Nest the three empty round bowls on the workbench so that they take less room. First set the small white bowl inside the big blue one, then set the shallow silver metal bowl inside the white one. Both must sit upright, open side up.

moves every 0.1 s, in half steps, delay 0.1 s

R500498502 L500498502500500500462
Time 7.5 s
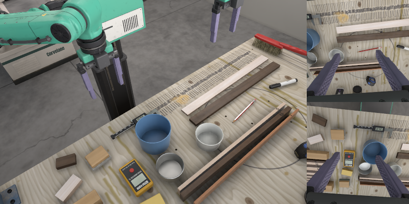C547 R454613368500600500581500559080e385565382 L546603414500600500581500559080e541556488

L496510491498502500500
L491530472496504497500
L487550453496506497500
L482564439495508497500
L481570431493510496500
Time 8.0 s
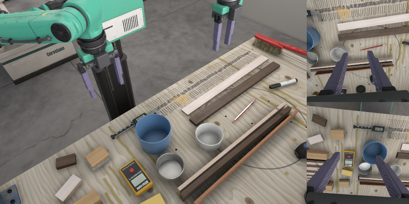C547 R454613368500600500581500559080e385565382 L545610408501600499582500557042e541558483

L481572431493512496500e492518447
L481572433491512496500
L480574435489512496500
L482576435491512496500
L482576435491512496500
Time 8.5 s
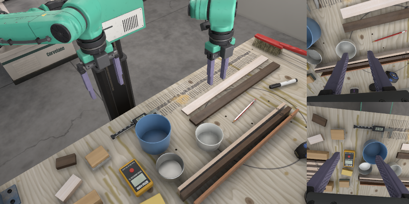C547 R454613368500600500581500559080e385565382 L540630389504600492588501548042e539564469

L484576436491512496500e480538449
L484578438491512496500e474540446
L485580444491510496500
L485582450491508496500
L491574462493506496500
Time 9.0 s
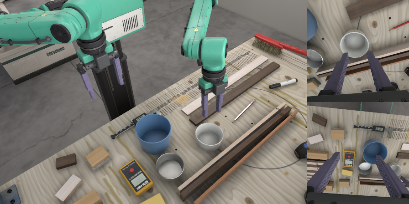C547 R454613368500600500581500559080e385565382 L535652372505599485592501538042e533575454

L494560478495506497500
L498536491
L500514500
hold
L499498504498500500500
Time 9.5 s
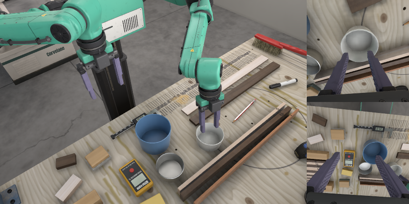C547 R454613368500600500581500559080e385565382 L534665366507598482594500534042e530584448

hold
L502498502
L517498507
L540500516502500500500
L553518521504500501500
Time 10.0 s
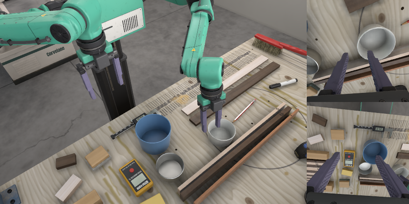C547 R454613368500600500581500559080e385565382 L536665366507598481594500534042e530584449

L553542521504500501500e494532491
L536552515504500503500e487538485
L515550507504500501500e477538481
L500538502
L498522502500500500529
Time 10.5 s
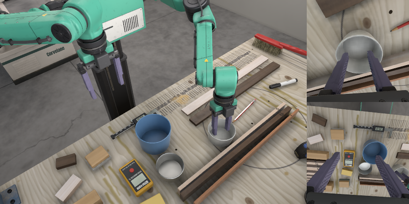C547 R455613368500600500581500559080e385565382 L546676369505599485594500534042e529592448

L499512504500500500500
L501506504
L499502504
hold
R500500502
hold
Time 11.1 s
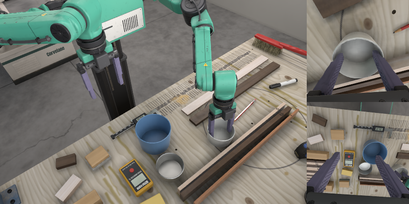C547 R454613368500600500581500559080e385565382 L546680369505599486594500534065e527595446

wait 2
R476498485 L497482504
R453498468 L493460505
R449498467 L477436502
R460498476 L457424502
R478498489 L436428504e505448507
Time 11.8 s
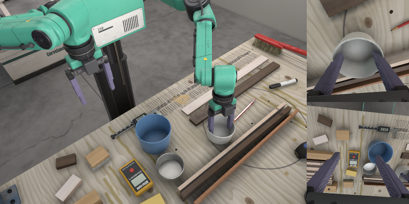C547 R448613363500600501581500559080e379568383 L545674369505599486594500534065e530589448

R494498499 L420438504e494448499
L410450502
L404460501
L400466500
L398470500
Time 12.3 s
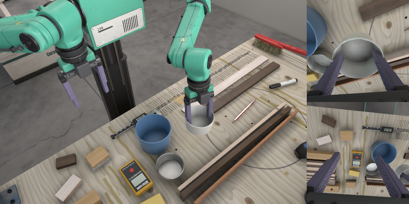C547 R444613360500600500581500559080e378569383 L522657369506599486594500534065e529577449

L396476502e464482475
L398482502e460482476
L402490501
L410498500
L433510501
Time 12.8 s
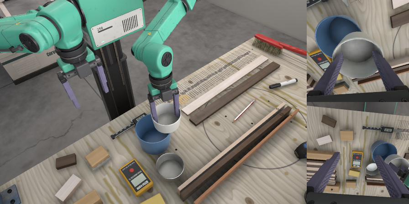C547 R444613360500600500581500559080e378569383 L494651368506599486594499534065e520572443

L459518502
L481514502
hold
hold
hold
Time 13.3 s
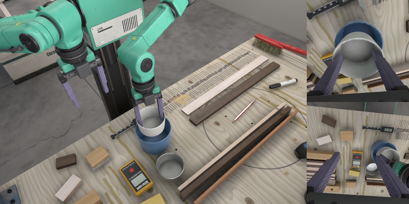C547 R444613360500600500581500559080e378569383 L483654368505599486594500534065e515574440

hold
hold
R499498506 L501496504
R501496506 L501496506
hold
hold
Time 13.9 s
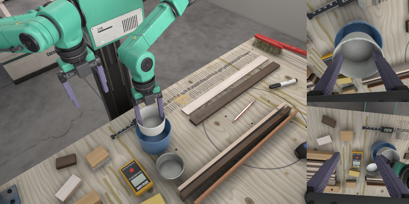C547 R444613361500600500581500559080e378569383 L483654368505599486594500534065e515573440

hold
L504516501
L506536499
L504552501
L502560502e490528490
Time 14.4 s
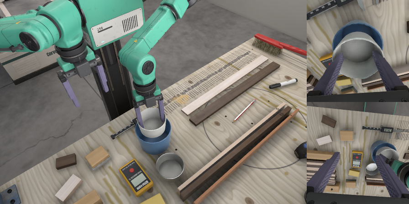C547 R444613361500600500581500559080e378569383 L484658368505599486594500534065e515576439

L501564504
L499560504
L500550502
L502536502
L501524504
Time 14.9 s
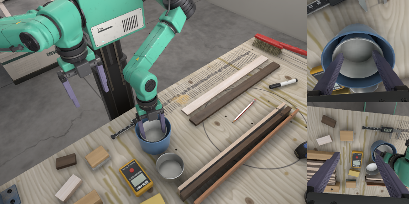C547 R444613361500600500581500559080e378569383 L484675368505599486594500534065e512584437

L500514502498500500490
L500506502500500500490
L501502504500500500490
L501500504500500500487
hold
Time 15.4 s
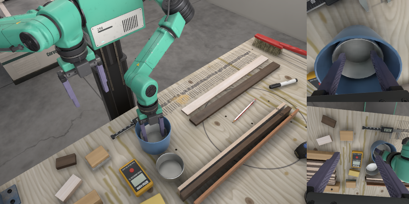C547 R444613361500600500581500559080e378569383 L484679368505599486594500534055e512587437

hold
hold
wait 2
L499472504
L499444504e507464505
L503422505e512454511
